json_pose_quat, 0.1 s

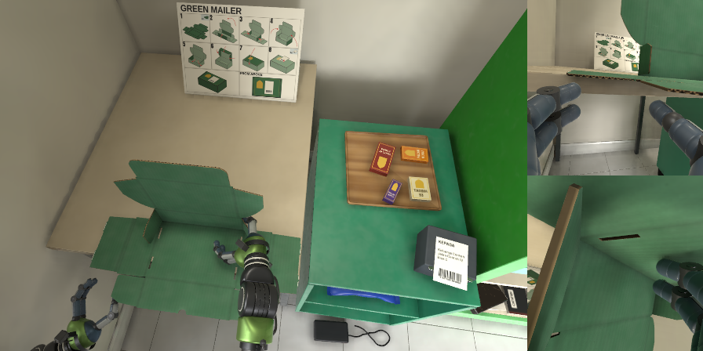R 660 -100 35, 54 63 -56, -83 49 -25, 79, tips 0 -51 146, 12 46 144, -12 44 147. L 477 233 -23, 94 -24 25, -24 -97 0, 66, tips 0 42 145, 12 -41 147, -12 -41 147. Base. Camera 391 -256 859, 49 9 -87, 12 -99 -4
{"right": {"position": [0.660, -0.100, 0.035], "rotation": [0.451, -0.487, 0.737, 0.130], "gripper": 0.079, "thumb": [0.000, -0.051, 0.146], "index": [0.012, 0.046, 0.144], "middle": [-0.012, 0.044, 0.147]}, "left": {"position": [0.477, 0.233, -0.023], "rotation": [0.098, 0.608, -0.075, 0.784], "gripper": 0.066, "thumb": [0.000, 0.042, 0.145], "index": [0.012, -0.041, 0.147], "middle": [-0.012, -0.041, 0.147]}, "base": [0.000, 0.000, 0.000]}

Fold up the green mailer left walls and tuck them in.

{"right": {"position": [0.660, -0.099, 0.015], "rotation": [0.452, -0.496, 0.733, 0.109], "gripper": 0.080, "thumb": [0.000, -0.052, 0.146], "index": [0.012, 0.046, 0.147]}, "left": {"position": [0.477, 0.214, 0.004], "rotation": [0.112, 0.619, -0.088, 0.772], "index": [0.012, -0.040, 0.147], "middle": [-0.012, -0.042, 0.147]}}
